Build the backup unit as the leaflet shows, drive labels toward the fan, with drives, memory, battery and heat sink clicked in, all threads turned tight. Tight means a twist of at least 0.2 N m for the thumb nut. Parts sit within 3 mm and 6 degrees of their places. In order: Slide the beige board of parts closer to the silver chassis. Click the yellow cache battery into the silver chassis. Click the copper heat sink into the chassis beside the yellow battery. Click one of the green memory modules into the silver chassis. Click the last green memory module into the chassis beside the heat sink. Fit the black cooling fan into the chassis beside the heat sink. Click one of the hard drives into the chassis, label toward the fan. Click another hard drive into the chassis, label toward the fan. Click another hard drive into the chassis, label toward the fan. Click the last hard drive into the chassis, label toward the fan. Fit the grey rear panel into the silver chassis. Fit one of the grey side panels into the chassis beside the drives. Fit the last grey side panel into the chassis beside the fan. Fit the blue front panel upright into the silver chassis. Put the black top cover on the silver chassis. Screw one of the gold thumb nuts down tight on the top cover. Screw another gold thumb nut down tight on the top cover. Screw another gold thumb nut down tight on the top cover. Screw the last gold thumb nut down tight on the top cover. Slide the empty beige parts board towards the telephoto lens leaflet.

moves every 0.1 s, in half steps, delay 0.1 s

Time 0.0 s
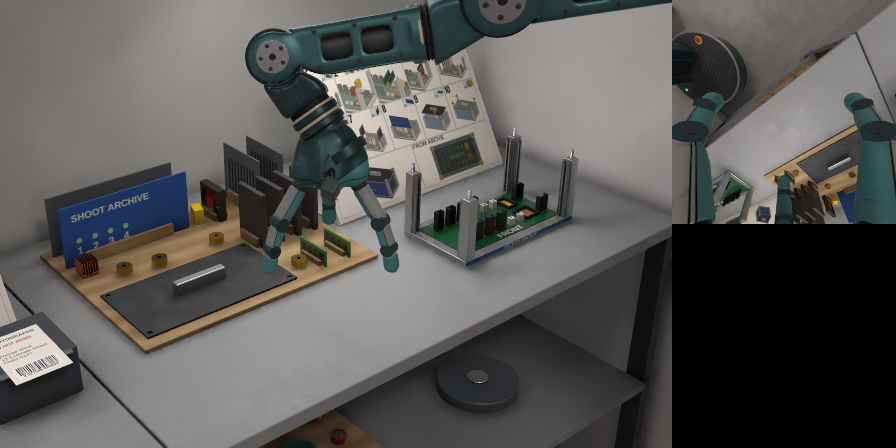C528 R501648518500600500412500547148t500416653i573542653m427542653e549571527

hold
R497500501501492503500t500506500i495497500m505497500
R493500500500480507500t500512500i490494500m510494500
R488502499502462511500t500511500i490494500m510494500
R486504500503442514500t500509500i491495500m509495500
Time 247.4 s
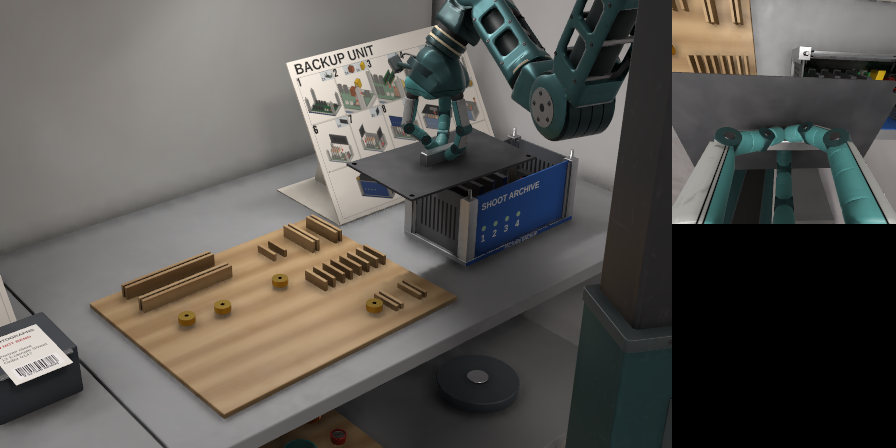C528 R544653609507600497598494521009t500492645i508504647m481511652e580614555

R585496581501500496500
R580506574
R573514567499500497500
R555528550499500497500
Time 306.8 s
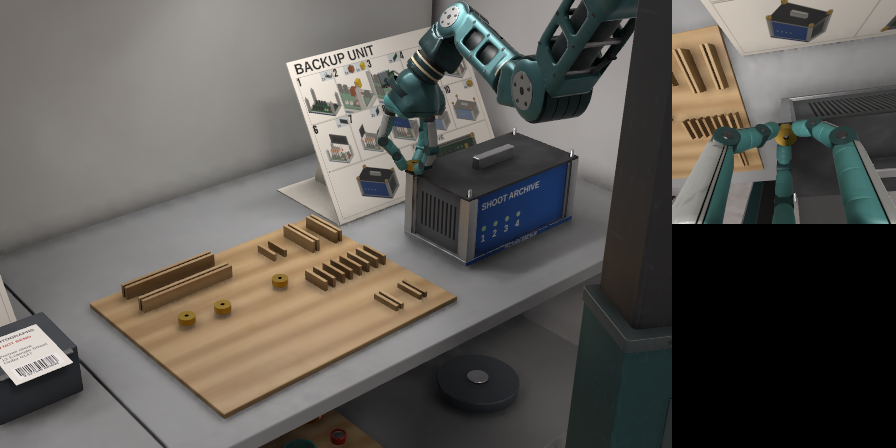C528 R533669628499600500600501505019t500485651i517510651m484509651e575614567

Ri469481477m531480476
Ri470480477m531480476
Rt500518490i477485485m523485484
Rt500505498i493495497m507495497
Rt500499500i501500500m499500500
Rt500499500
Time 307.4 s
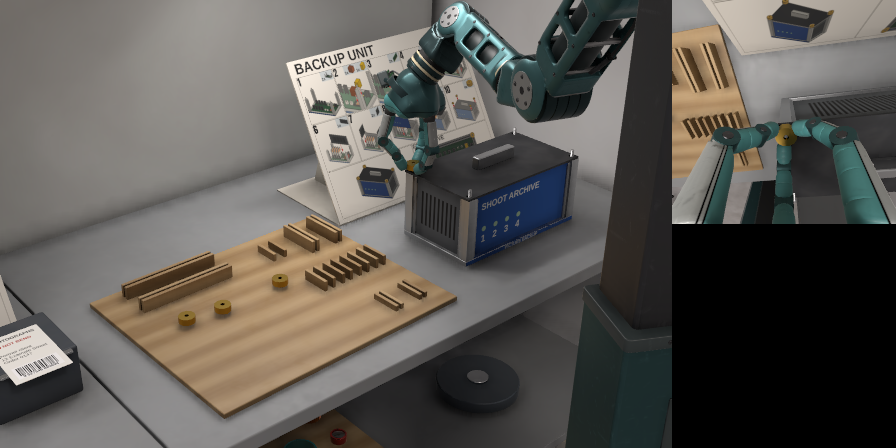C528 R533669628499600500600501505019t500484651i517510651m484509651e575614567

Rt500499500i501501500m499501500
Rt500498500i501501500m499501500
Rt500497499i502501499m498501499
Ri502501499m498501499
hold
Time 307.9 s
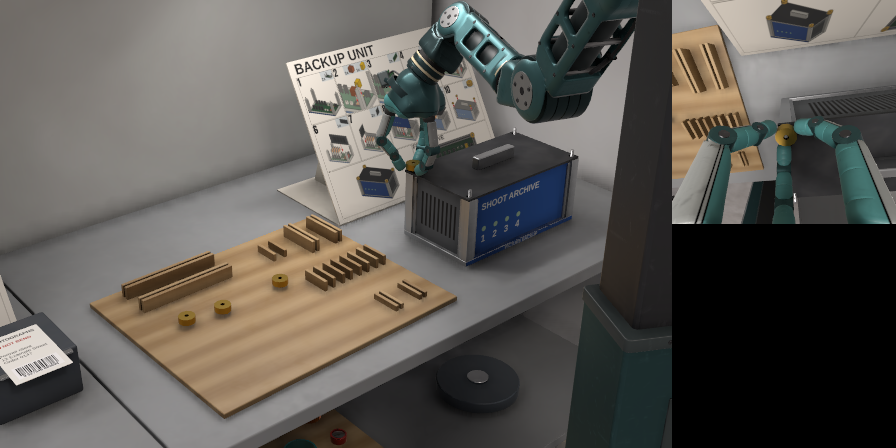C528 R533669628499600500600501505026t500480651i520512651m481511651e575614567

Rt500497501i501501501m498501501
R500496500500502500500t500494501i502501501m497502501
R503482502501506498500t500494501i502501501m497502501
R502468501t500496501i502501501
R493462493m498501501
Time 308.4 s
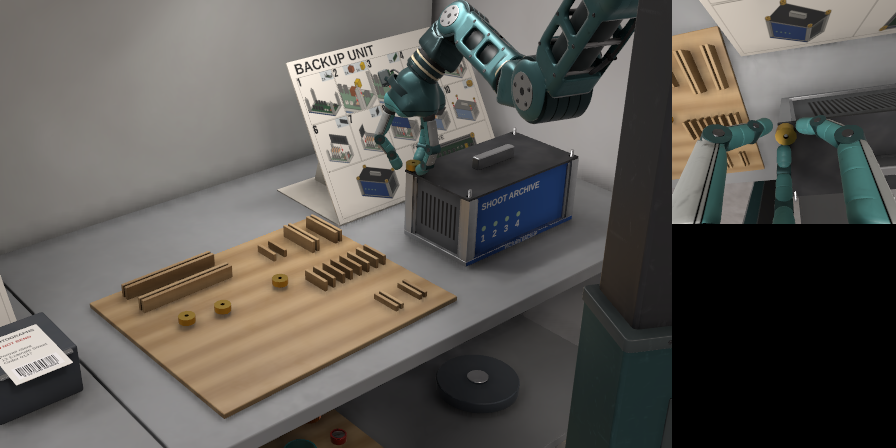C528 R533668628499600500600501503034t500475652i522513651m478513652e575614567

R479466481498502499500
R459482464498506499500
R440498449500508500500
R425514436500510500500
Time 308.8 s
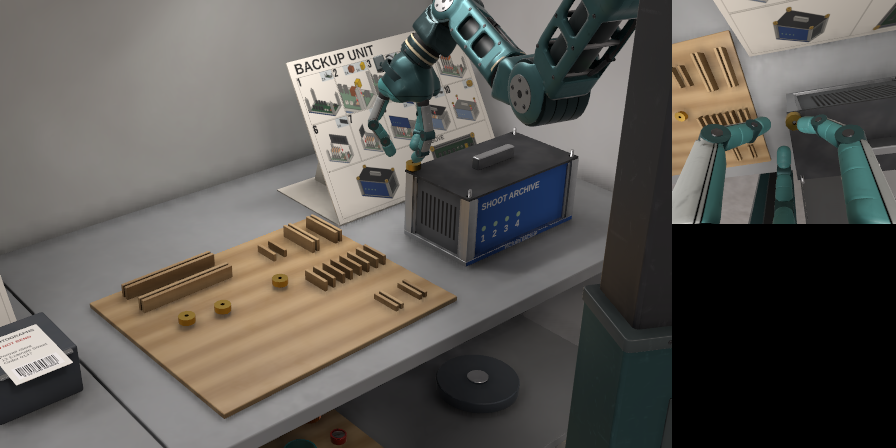C528 R528661623500600500600500499037t500473652i523513652m477514653e572616563

R417524431500510500500
R415532429500510500500
R417538431500510500500
R417542431499510502500
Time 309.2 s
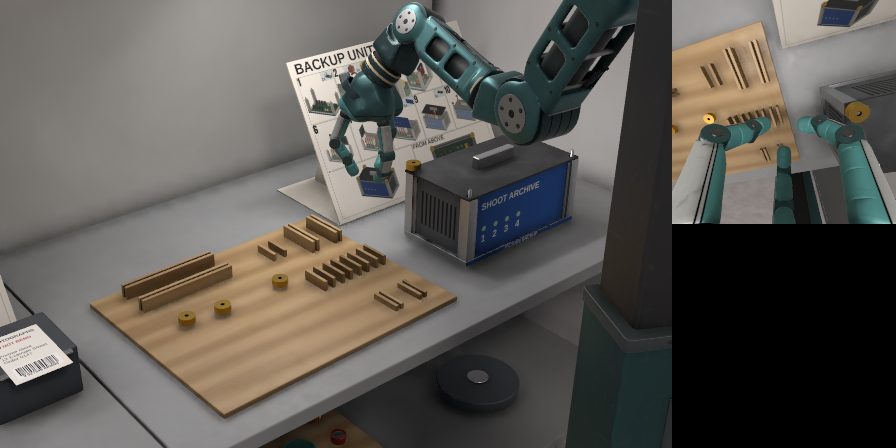C528 R511667609500600500600500492038t500473652i523513652m476514653e567618555

R418544432501508503500
R420548433501508503500
R422552434500510500500
R425552439500510500500
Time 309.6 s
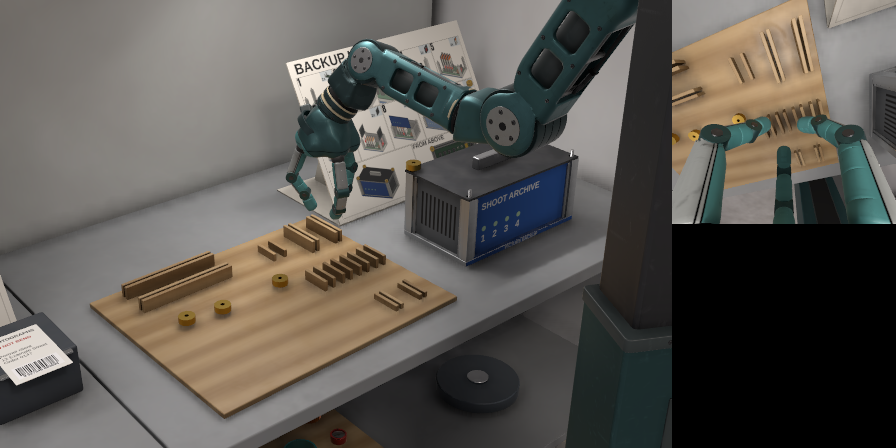C528 R497675597500600500599500487038t500473652i523513652m476514653e563618550

R430552442502508501500
R445552453501506503500
R459546464501504503500
R478538482
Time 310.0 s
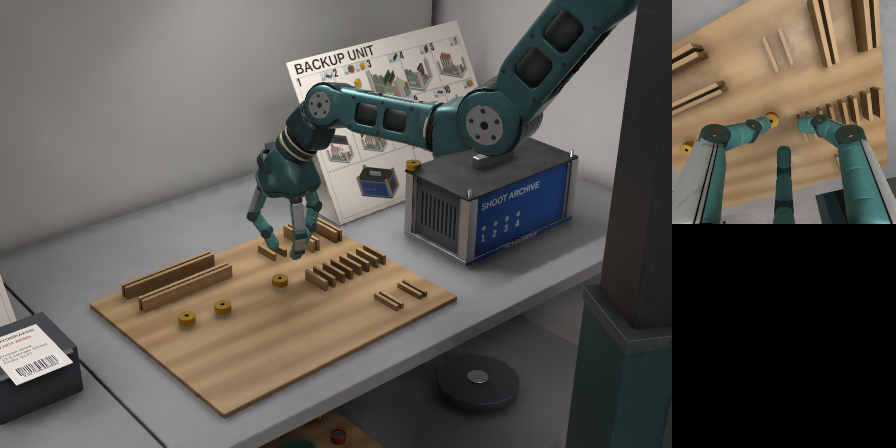C528 R483686585500600500598500481038t500473652i523513652m476514653e555616547

R490526493
R498514499
hold
hold
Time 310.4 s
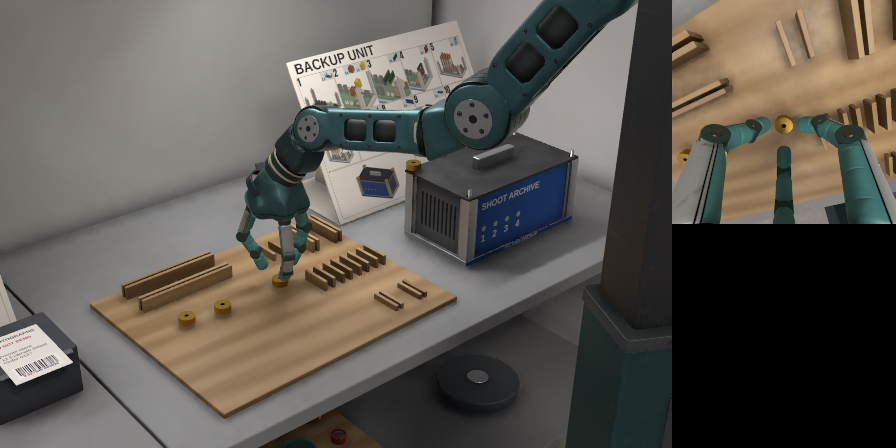C528 R480692582500600500598500480038t500473652i523513652m476514653e551614547

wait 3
R500500500
hold
hold
R498502499
R500514500500502500500
R500526500t500503500i498499500m503498500
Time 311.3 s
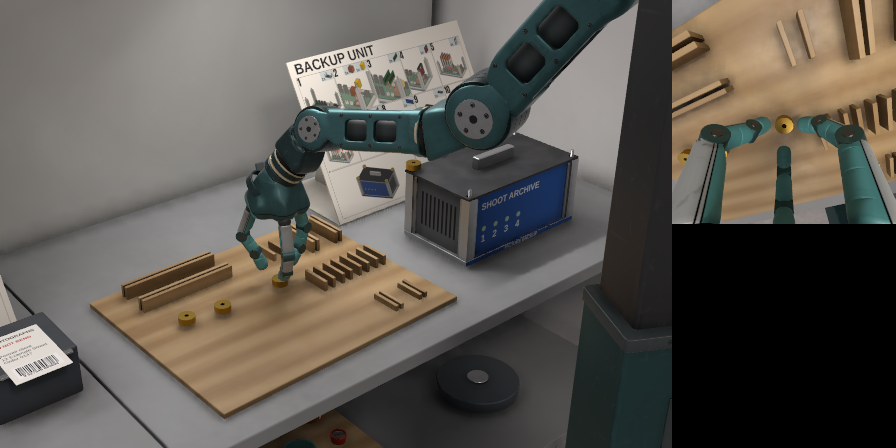C528 R479692582499600500598501480038t500473652i523513652m476514653e551614547

R500532500t500502499i497499499m503498499
R500528500t500506498i493496497m508495497
R500516500t500501500i499500500m501499500
Rt500504499i496498499m504497498
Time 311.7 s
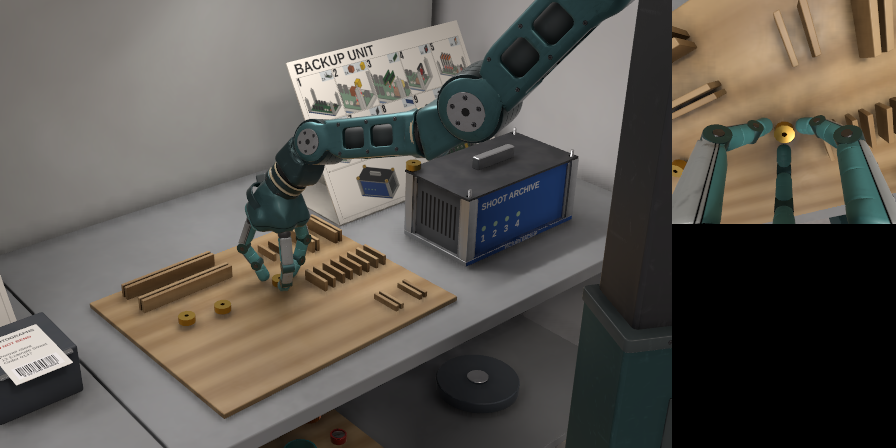C528 R479698582500600500598500479028t500477651i519511651m481511651e548611549

Rt500499501i502501502m497501501
Rt500501500i498499500m502499500
Rt500504499i494497498m506496498
Rt500509497i488493495m512493495
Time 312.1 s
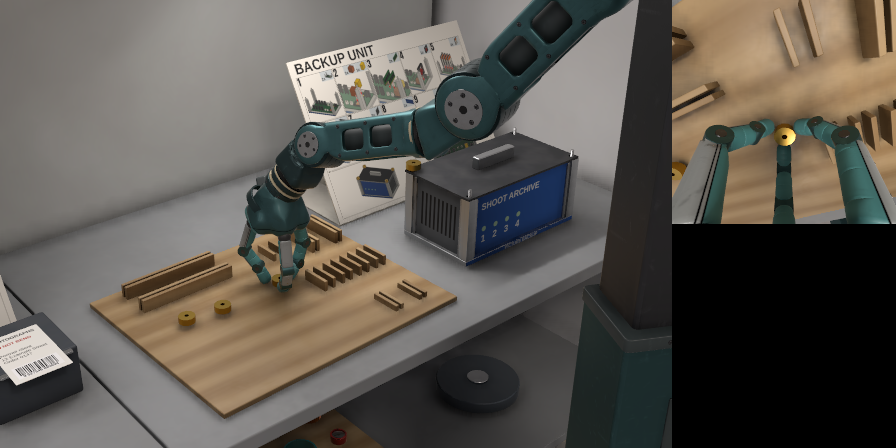C528 R479698582499600500598501479028t500478652i519511652m481511651e548611549

Rt500509496i489494494m512493494
Rt500508497i490494495
hold
hold
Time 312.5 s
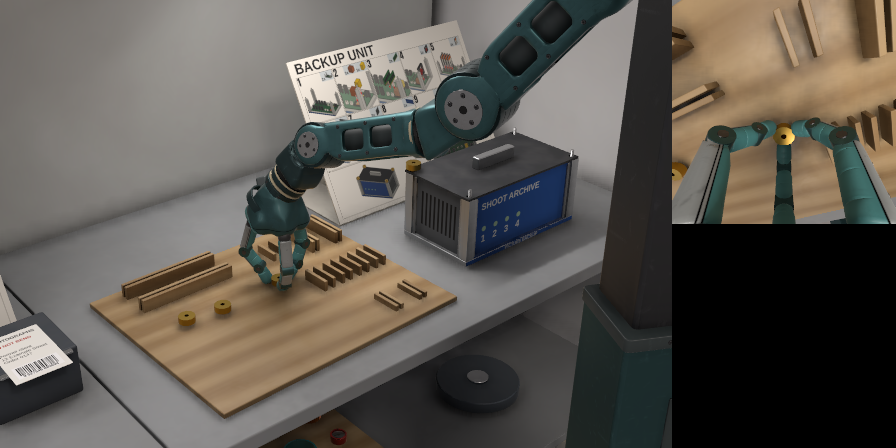C528 R479698582499600500598501479021t500481651i516509650m485509651e548611549

R500488500
R500476500
R500472500
R501476498
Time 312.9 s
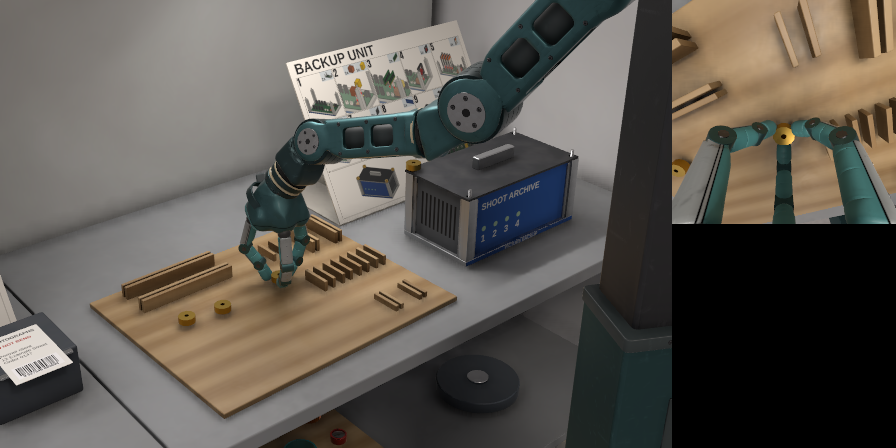C528 R479696582499600500598501479021t500481651i516509651m485509651e550613548

R503486499
hold
R499498502
hold
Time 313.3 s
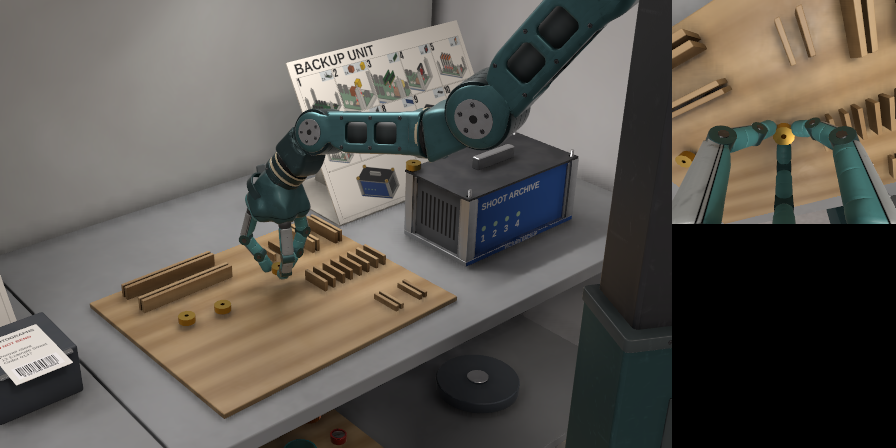C528 R480693582499600500598501479021t500481651i516509651m485509651e551614547

hold
hold
R507486500500498500500
R518472502
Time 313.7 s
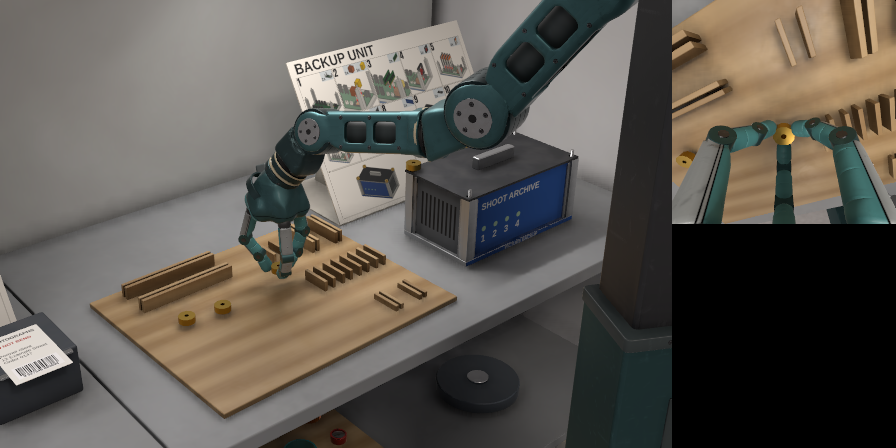C528 R480692582499600500598501480021t500481651i516509651m485509651e552614547

R542458510501492498500
R566452517499488497500
R587448519498484499500
R599448522500482500500
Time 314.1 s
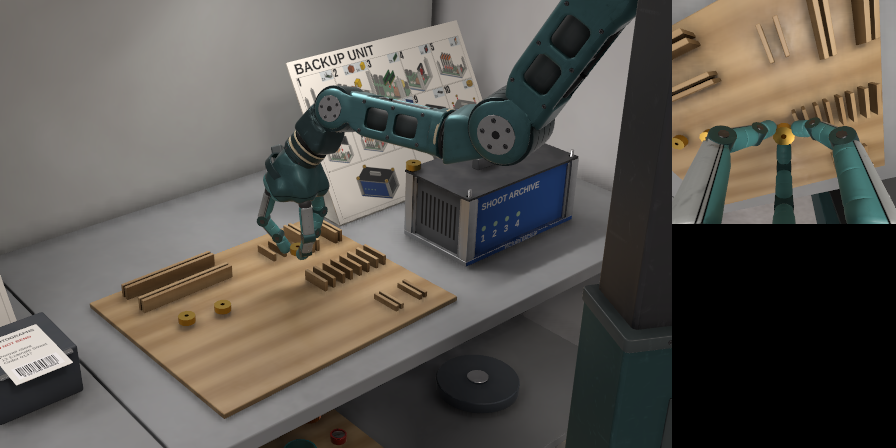C528 R489684585500600500599500485021t500481651i516509651m485509651e559618545

R603450523500482500500
R605452524499482497500
R605454524499480497500
R607456525499480497500
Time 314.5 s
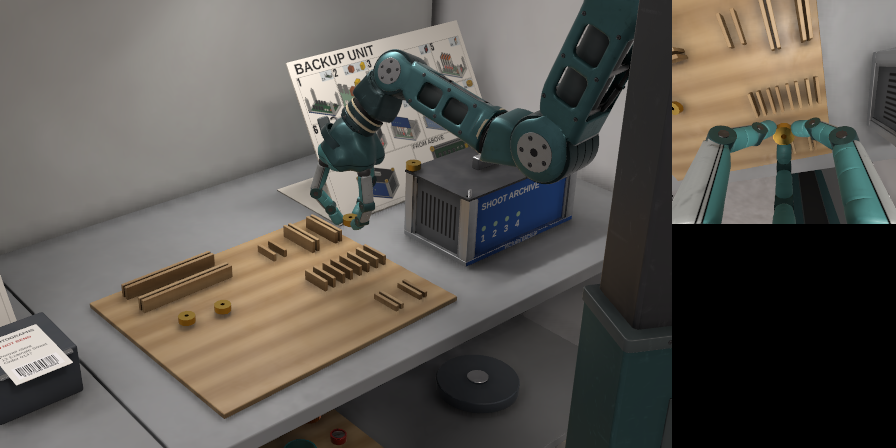C528 R513672590499600501600501500021t500481651i516509651m485509651e575624542

R607458525498480499500
R608462526498480499500
R608464526499480497500
R609468524499480497500
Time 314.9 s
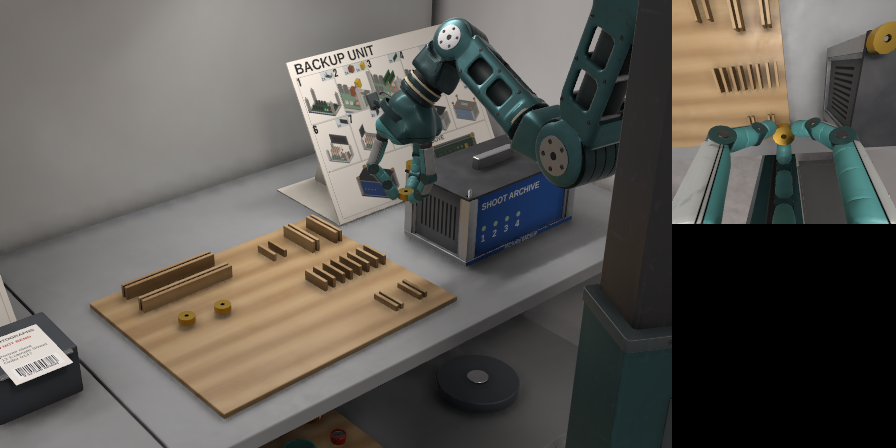C528 R535664595499600501599501514021t500481651i516509651m485509651e582626541

R601472523499482497500
R592480522499484497500
R572492518499488497500
R555504516498490499500
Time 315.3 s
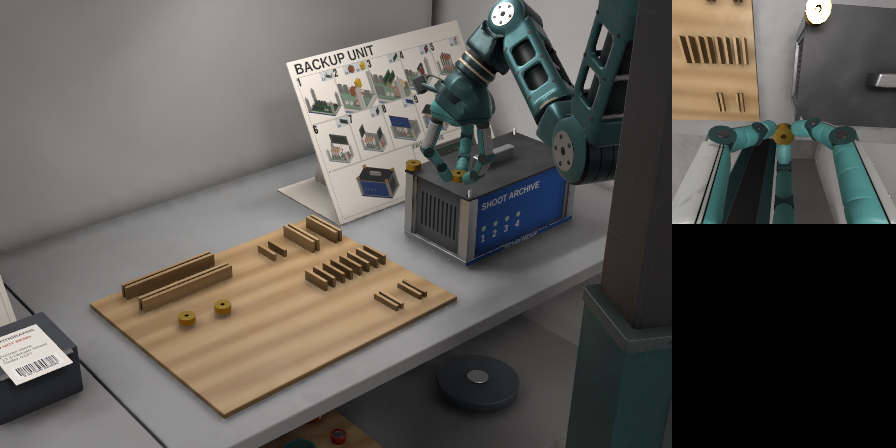C528 R553660599500600501597500524021t500481651i516509651m485509651e587626544

R530514509498494499500
R513520502
R503516499
hold
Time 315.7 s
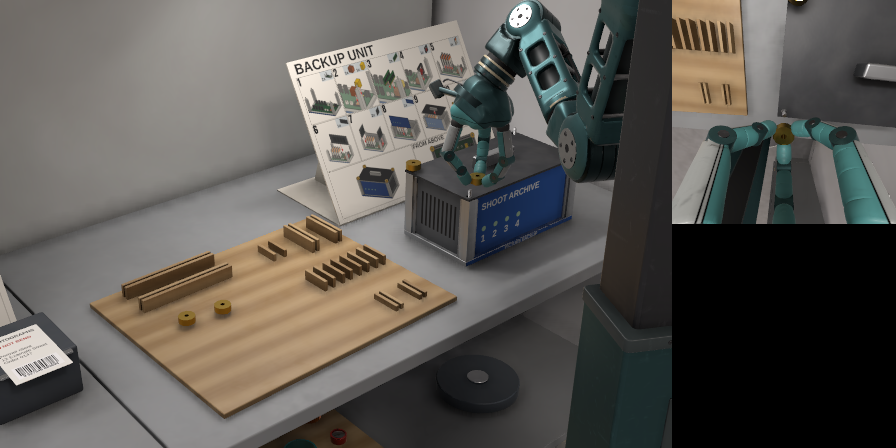C528 R557663600500600500596500527021t500481651i516509651m485509651e588626544

hold
hold
R494504505
R488506511
R486508513
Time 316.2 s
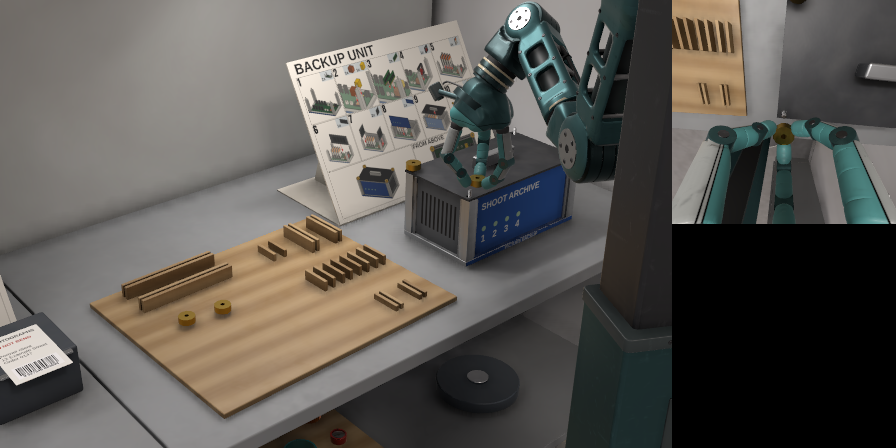C528 R557663601500600500596500527021t500481651i516509651m485509651e588626544

R490508510
R495510507
R499510502
R500512500
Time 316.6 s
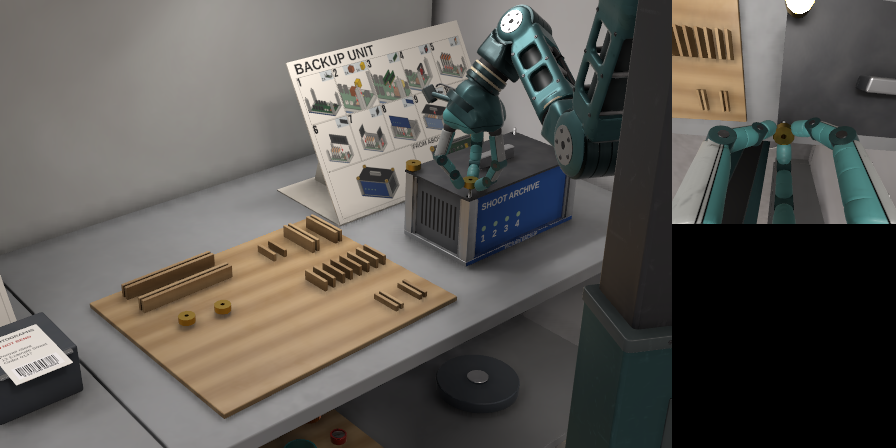C528 R555665603500600500596500527021t500481651i516509651m485509651e587625546

R500510500
R500506500
hold
hold
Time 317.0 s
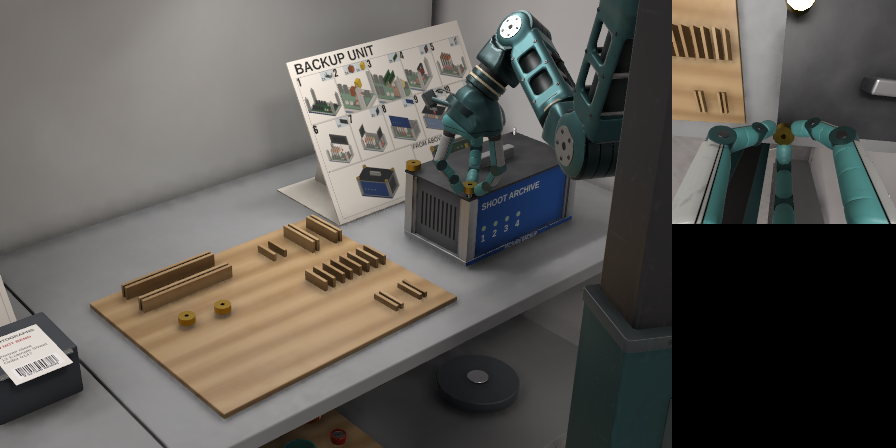C528 R555667603500600500596500527021t500481651i516509651m485509651e587625545

R500500500
Rt500510495i488494494m513493493
R500502500t500514493i484491491m518490490
R499504502500506500500i483491491m518490490
R500504500500546500500i483491491m518490490
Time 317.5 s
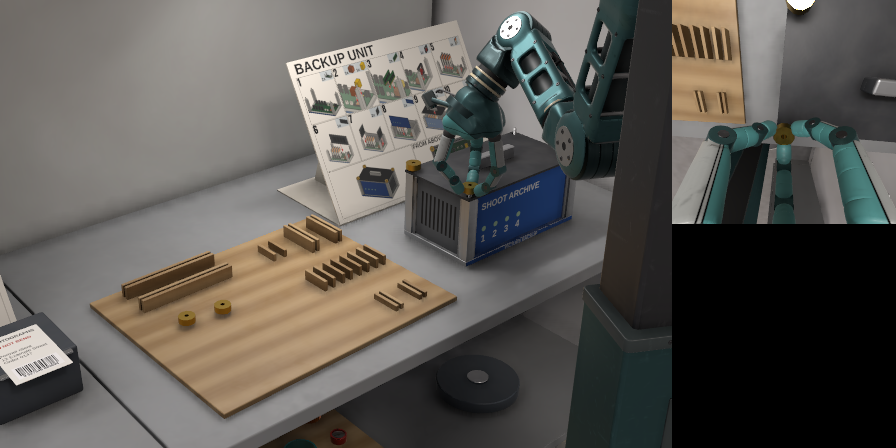C528 R555668603500600500596500527020t500482651i516509650m485509650e587625545

R500502500500588500500i483491491
R500500500500612500500i483491491m519490489
R499500502500618500500t500510495i487493493m514492492
R499500502501620498500t500504499i495498498m505497498
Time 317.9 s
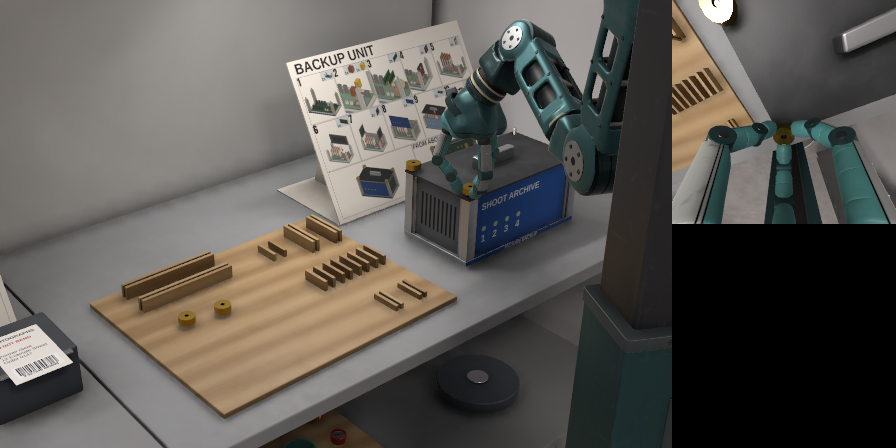C528 R555668603501600499590499457020t500482651i516509651m485509651e589627535

R499500502503604499500t500499500i501500500m499500500
R500500500502526501500t500499500
R500502500500440500500t500498500i501500500m499500500
R500502500500392500500
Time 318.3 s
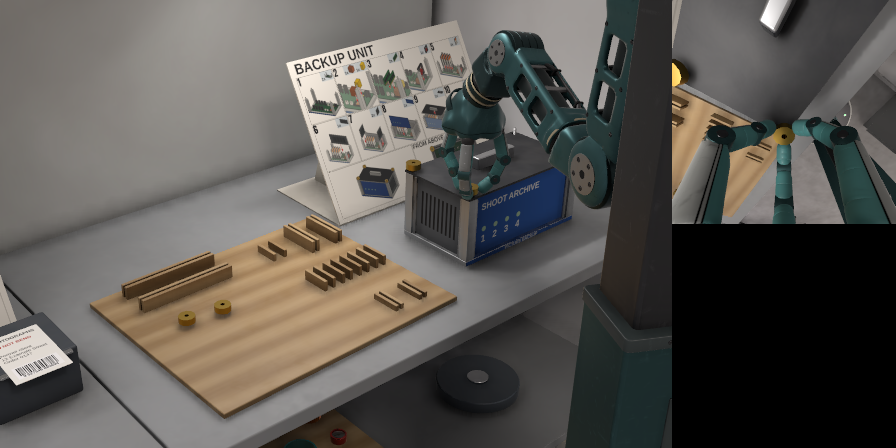C528 R555668603500600500572500430024t500480651i518510651m483510651e589628531

R499502502500380500500m501499500
R499500502499380502500t500507498i491495496m509495496
R499498502499396502500t500513495i483490491m517490491
R500498500499474502500t500514493i481489489m520489488
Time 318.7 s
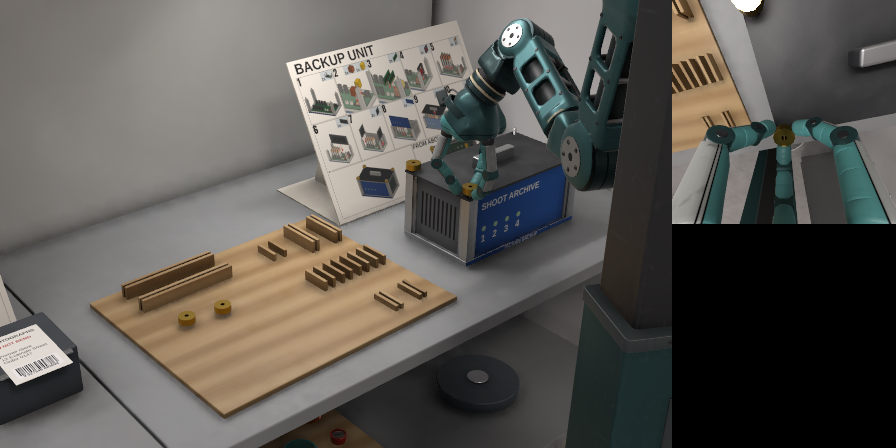C528 R555668603501600501600499505022t500481651i517510651m483510651e588627540

R500498500497558501500t500513494
R500498500498608499500i483490490
R500498500500618500500t500509496i487493493m515492492
R500498500503618499500t500503499i495497498m505497498
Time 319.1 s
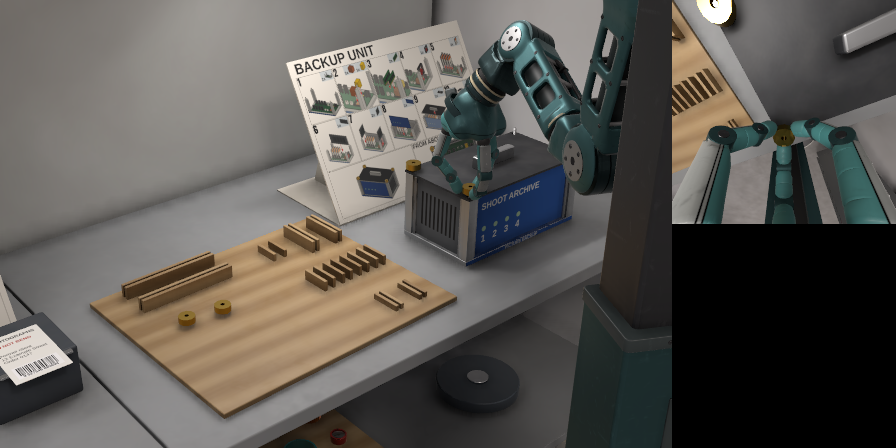C528 R555668603501600499594499467020t500482651i516509650m484509651e588627538

R500498500502604501500t500499500i501500500m499500500
R498498499502526501500
R498500499500442500500
R500500500500392500500
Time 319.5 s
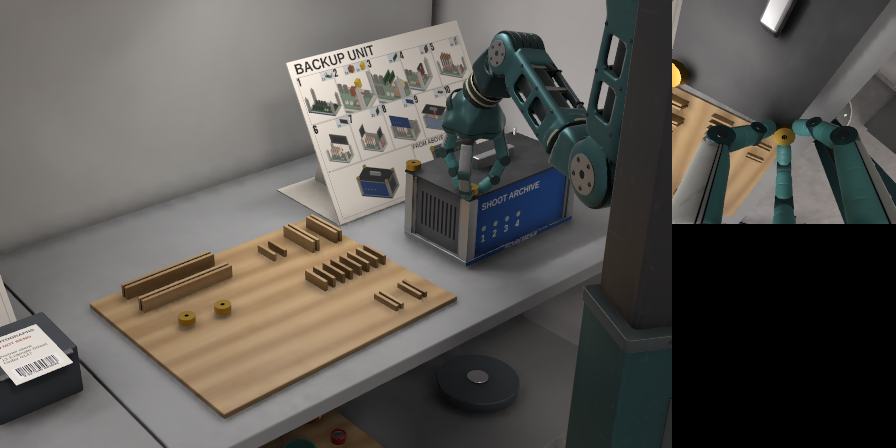C528 R555668603500600500572500431024t500480651i518510651m482510651e589628531

R500500500500382500500t500499501i499499500m501499500
R500500500500380500500t500506498i491495496m509495496
R499500502499394502500t500513495i484491492m517490491
R499500502499474502500t500514493i481489489m519489489
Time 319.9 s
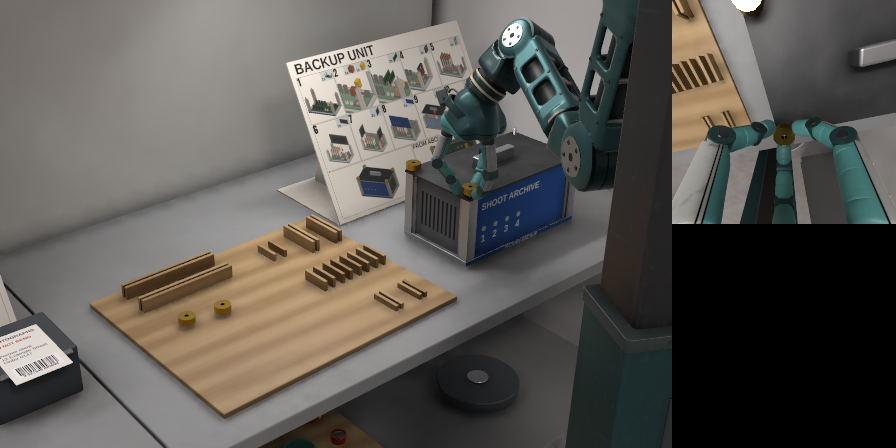C528 R555668603500600501599499513021t500482651i516509651m484509651e587626542

R499500502498558499500
R500498500498608499500i483490490
R500498500500620500500t500509495i487493493m514492492
R500500500502620501500t500503499i495497498m505497498
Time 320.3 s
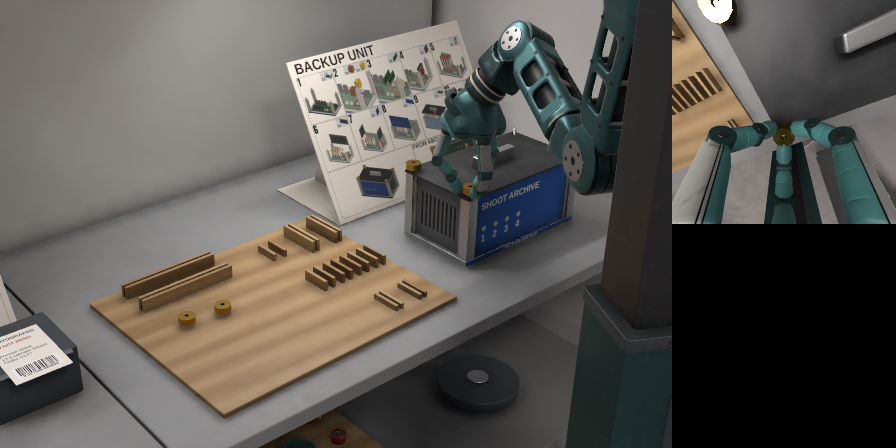C528 R555668603501600499594499467020t500482651i516509650m485509651e588627538

R500498500503604499500t500499500i501500500m499500500
R500498500503526499500t500499500m499501500
R498500499500440500500
R500500500500392500500
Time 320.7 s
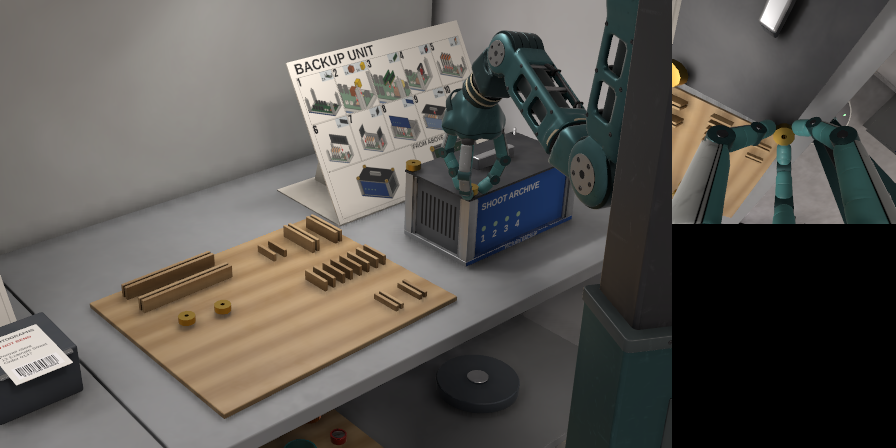C528 R555668603501600500578499438024t500480651i517510651m483510651e589628532

R499500502500380500500t500500501i499500500m501499500
R499500502499380502500t500506498i491495496m509495496
R499500502499396502500t500512494i483490491m517490491
R500500500499474502500t500514493i481489489m519489489
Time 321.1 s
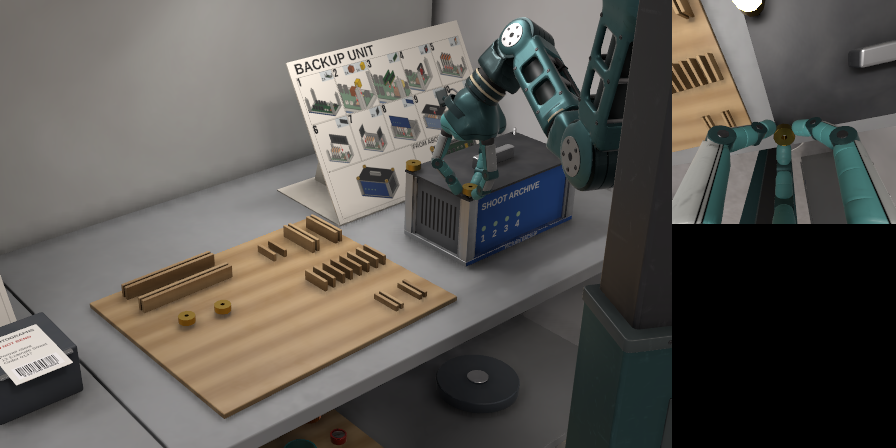C528 R555668603501600500600499505022t500481651i517510651m484509651e588626540

R500500500500560500500
R500498500500608500500
R500498500500618500500t500509496i487492493m514492492
R500500500500620500500t500503499i495497498m505497498
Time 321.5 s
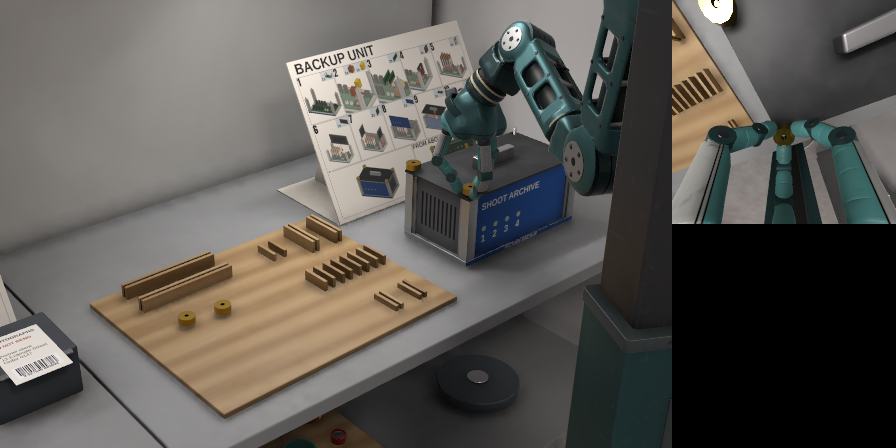C528 R555668603501600499590499457020t500482650i516509650m484509651e589627535

R500500500502604501500t500499500i501500500m499500500
R500498500503526499500m499501500
R500500500501440498500
R500500500500392500500
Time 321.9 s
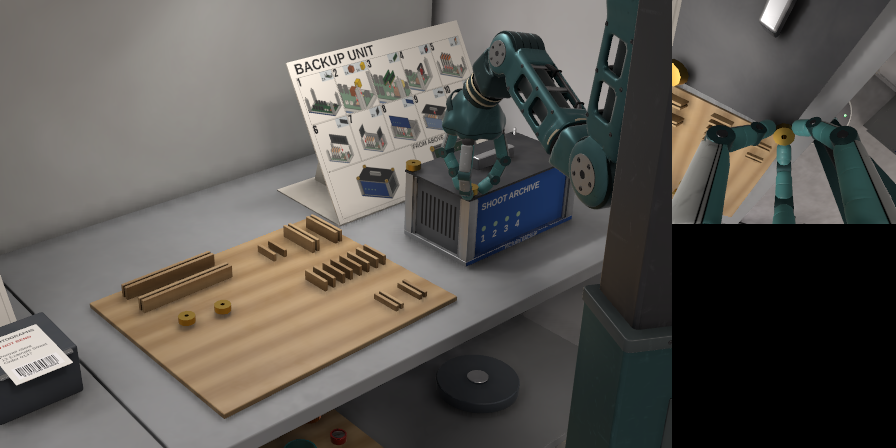C528 R555668603500600500572500431024t500480651i518510651m483510651e589628531

R499500502499382502500t500500501i499500500
R499500502499382502500t500506498i491495496m509495496
R499500502500396500500t500512494i483490491m517490491
R500500500500474500500t500514493i481489489m519489489
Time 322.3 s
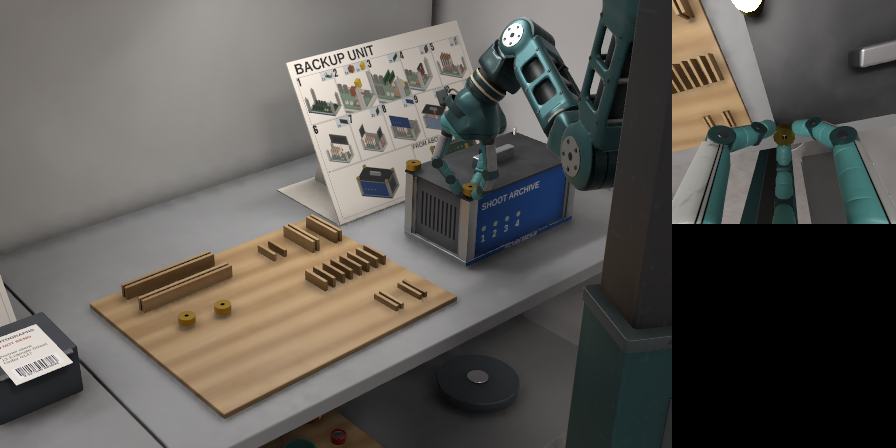C528 R555668603500600500600500505022t500481651i517510651m484509651e588626540

R500500500500560500500
R500498500500608500500i483490490
R500498500500618500500t500509496i487492493m514492493
R500500500500620500500t500503499i495497498m505497498
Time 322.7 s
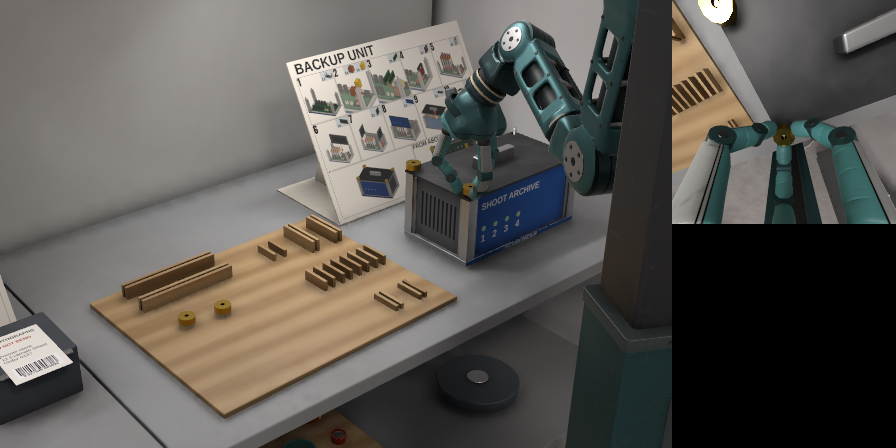C528 R555668603501600499594499467020t500482650i516509651m484509650e588627537

R500498500502612501500t500499500i501500500m499500500
R499498502503572499500
R499500502503530499500
hold
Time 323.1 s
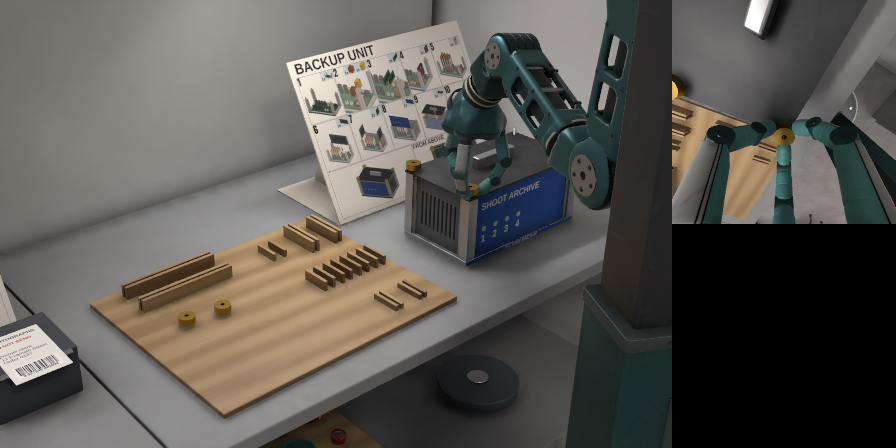C528 R555668603500600500556500417024t500480651i518510651m482510651e589628530

R500500500
R500500500500492500500
R500500500498454499500i498499499
R500500500498410499500
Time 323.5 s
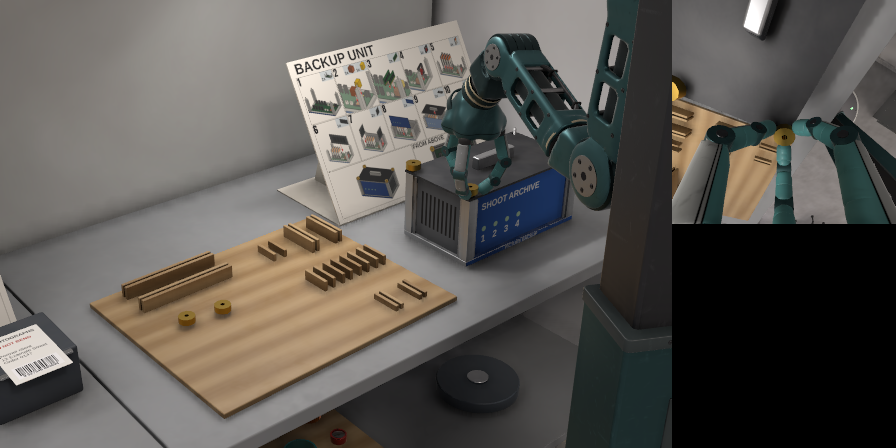C528 R555668603500600500560500420024t500480651i518510651m482510651e589628530

R500500500500386500500
R500500500499380502500t500499501i499499500
R500500500499382502500t500506498i491495496m508495496
R499500502499396502500t500512495i484491492m516491492
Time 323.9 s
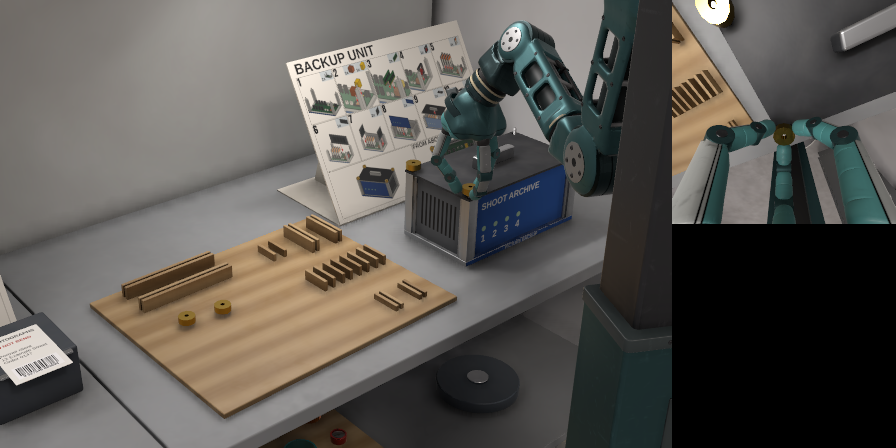C528 R555668603501600500599499485024t500479651i518510651m483510651e588627537

R499500502500474500500t500514493i481489489m518490490
R499500502500560500500
R500500500500610500500t500512494i483490490
R500498500500618500500t500509496i487493493m513493493
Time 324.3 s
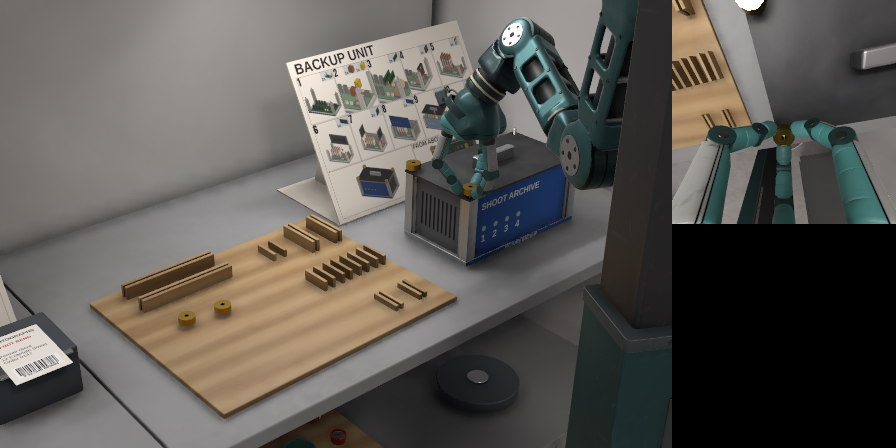C528 R555668603501600499599499487020t500482650i516509650m484509650e588626540

R500500500501620498500t500503499i495497498m504498498
R499500502503604499500t500499500i501500500m499500500
R500500500503526499500
R500500500502442501500
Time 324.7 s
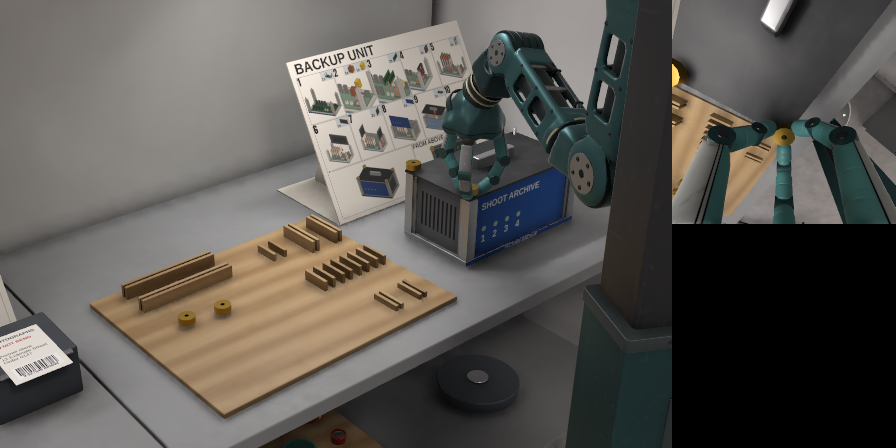C528 R555668603500600499564499423023t500480651i517510651m483510651e589628531

R500500500500392500500
R499500502500382500500t500499501i499500500m499500501
R499500502500380500500t500506498i491495496m508496497
R499500502499396502500t500512495i483490491m515491492
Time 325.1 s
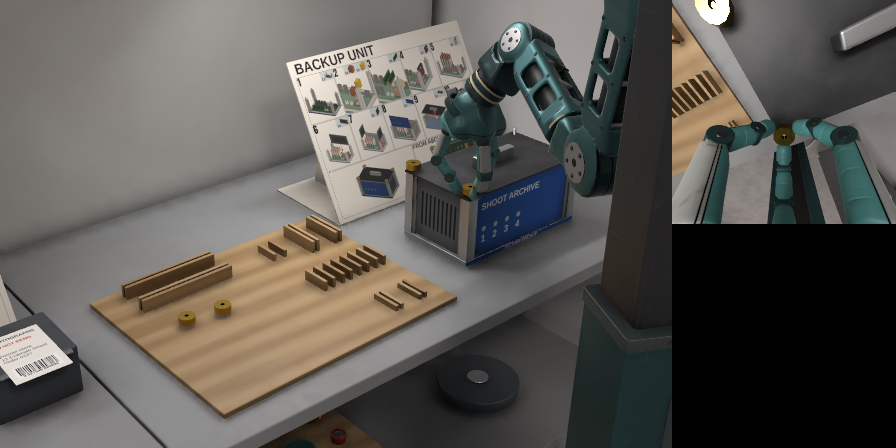C528 R555668603501600500599499485024t500479651i518510651m483510651e588627537

R499498502499474502500t500514493i481489489m518489489
R500498500499558502500i482490490
R498498499500608500500t500512494
R498498499500618500500t500509496i487493493m513492493
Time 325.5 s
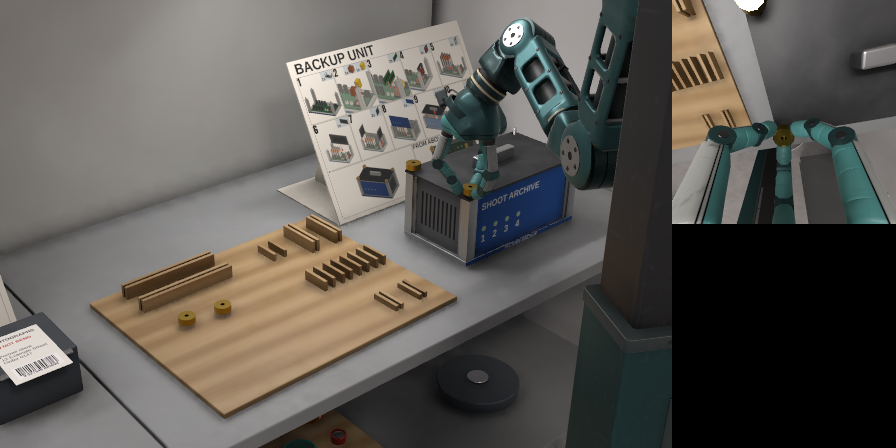C528 R555668603500600500597500477020t500482650i515509650m484509650e588627537

R498498499500620500500t500503499i495497498m504497498
R500498500500604500500t500499500i500500499m499500500
R500498500503526499500i501500500m499501500
R498500499501442498500
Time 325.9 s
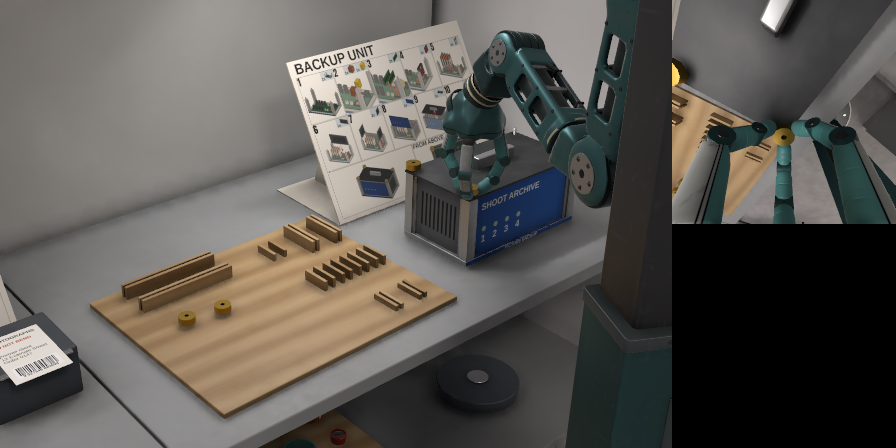C528 R555668603500600499565499424023t500480651i517510651m483510651e589628531

R500500500500394500500
R501500503499382502500t500499501m500500501
R501500503499380502500t500506498i491495496m508495497
R499500502500396500500t500512495i483490492m516491492
